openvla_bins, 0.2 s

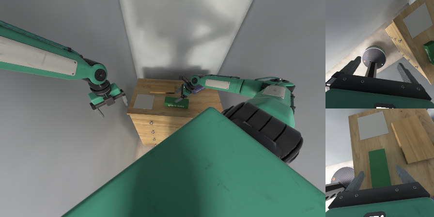R 115 -98 866, -55 42 72, 15 -80 58, 95. L -234 2 525, 0 59 81, 80 -49 36, 110. Camera 744, 0 -59 -81

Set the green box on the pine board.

125 135 140 128 125 128 220 128 128 128 128 128 128 255
